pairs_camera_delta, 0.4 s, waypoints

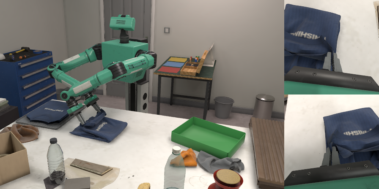R -307 122 1921, 62 79 1, -41 33 -85, 4. L -388 184 1744, 48 87 9, -40 31 -86, 6. Base. Camera 1687, 2 -94 -35

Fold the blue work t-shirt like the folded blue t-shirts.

R: position x=-6 y=+3 z=+4 rotation rx=-0.1 ry=+0.4 rz=-1.1 grip=-3 | L: position x=-7 y=+3 z=+5 rotation rx=-0.3 ry=+0.2 rz=-0.6 grip=+1 | base forward=+0 left=+0 turn_left=+0.0
